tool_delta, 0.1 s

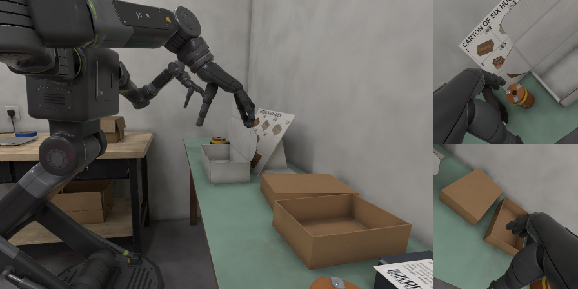R 19 66 567, 0 100 0, 99 0 15, 96, tips 15 -12 123, 21 106 124, 4 106 125, -13 107 122, -28 104 102. L -104 68 1239, 0 100 -1, -100 0 -5, 96, tips 15 12 123, 21 -106 124, 4 -106 125, -13 -107 122, -28 -104 102. Base. Camera 343, 1 21 98, 100 -2 0

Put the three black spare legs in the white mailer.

R499500501500500500500t500500500i500500500m500500500r500500500l500500500 L501500500500500500500 B501526500
